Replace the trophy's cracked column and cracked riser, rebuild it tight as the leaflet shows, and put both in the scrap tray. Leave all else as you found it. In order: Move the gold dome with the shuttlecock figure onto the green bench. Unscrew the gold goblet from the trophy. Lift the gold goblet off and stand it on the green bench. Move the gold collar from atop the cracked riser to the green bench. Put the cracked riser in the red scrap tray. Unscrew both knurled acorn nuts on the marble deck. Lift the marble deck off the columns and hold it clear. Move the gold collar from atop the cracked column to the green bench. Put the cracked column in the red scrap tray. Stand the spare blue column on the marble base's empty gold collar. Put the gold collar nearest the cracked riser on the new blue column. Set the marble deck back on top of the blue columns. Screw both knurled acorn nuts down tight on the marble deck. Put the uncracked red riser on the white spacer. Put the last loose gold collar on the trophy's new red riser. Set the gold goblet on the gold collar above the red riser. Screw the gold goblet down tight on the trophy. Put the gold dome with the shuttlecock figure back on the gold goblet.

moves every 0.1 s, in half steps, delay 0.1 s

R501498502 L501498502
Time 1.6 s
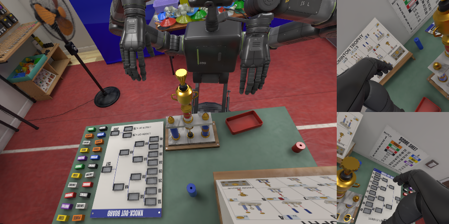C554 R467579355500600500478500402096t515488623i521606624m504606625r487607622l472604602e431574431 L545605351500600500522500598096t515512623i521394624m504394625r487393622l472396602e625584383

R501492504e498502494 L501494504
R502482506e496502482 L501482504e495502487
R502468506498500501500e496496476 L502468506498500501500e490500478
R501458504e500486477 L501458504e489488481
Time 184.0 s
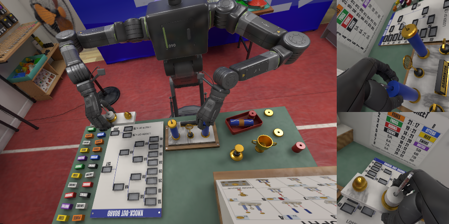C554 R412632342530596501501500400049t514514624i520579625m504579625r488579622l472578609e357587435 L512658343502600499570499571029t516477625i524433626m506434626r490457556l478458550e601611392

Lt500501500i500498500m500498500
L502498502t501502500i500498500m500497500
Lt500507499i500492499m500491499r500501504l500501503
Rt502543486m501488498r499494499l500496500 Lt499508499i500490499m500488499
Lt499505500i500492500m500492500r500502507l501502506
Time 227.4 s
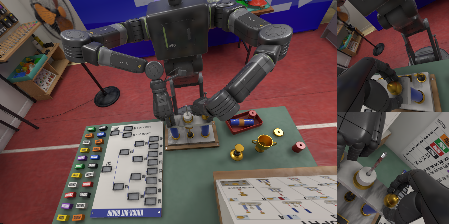C554 R475644343499600501530501405030t515524624i524569625m507570625r490542557l478542552e396569386 L512645342500600500560500420032t515477624i524429626m507430626r490458558l478460552e577590376

R498498502500418498500i500501500r500499504l500499503e465496526 L502498502500418500500i499500500r500500503l500501505
R500496500500428498500l501498504 L502498502500428500500i500501499r500502505l500500504
R500496500500436498500r500500502 L500498502498436502500l500501503
R500498500498440498500l501499503 L500498502498438502500r500502503l501500502
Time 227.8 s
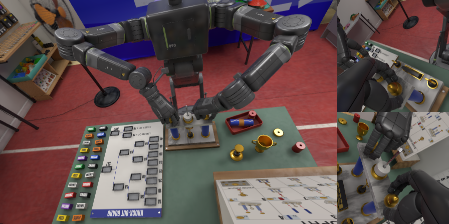C554 R475644343499600501575501434031t515524624i524570625m507570625r490541561l479539557e390569390 L513645342500600500593500464032t515476624i524430625m507430626r490459563l478461557e590588382

R500498500498438498500r500500502e477570494 L500496502500438500500r500500502l501500502e539476526
R500498500500434500500r500500502l500500502e480600486 L500498502500436500500r500500502
R498500502500432500500r500500502e494600483 L500498502498434500500
R498498502500434500500r500500502e508588481 L500498504500434502500l500500501
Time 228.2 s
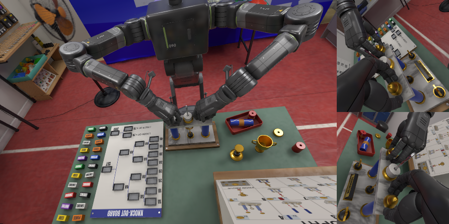C554 R475644342500600500598500481031t515524624i524570625m507570625r490541564l478539560e387586388 L513645342501600500599499516032t515476624i524430625m507430626r490460565l479461559e597582388

R498498502500434500500 L500496504500436502500e504436522
R500500502500436500500r500499501 L500498504500438500500
R500498502498438500500 L500496502500440500500
R500500502498442500500 L498498504500442500500e475440507
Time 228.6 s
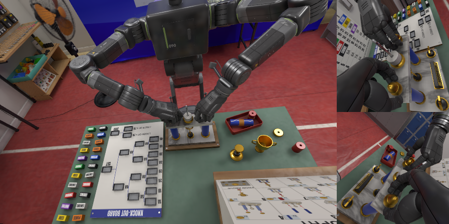C554 R475644343500600500598500522031t515524624i524570625m507570625r490540566l478539560e393595383 L513645342500600500584500554032t515476624i524430625m507430626r490460566l479461560e596567392

R500498502500446500500 L498498504500446500500e484474500
R500498502500448500500 L498500502500446500500e497512492
R500500502500436502500 L500500500500434500500e504544483
R502500502498418502500e577496465 L502498500500416500500e491554471
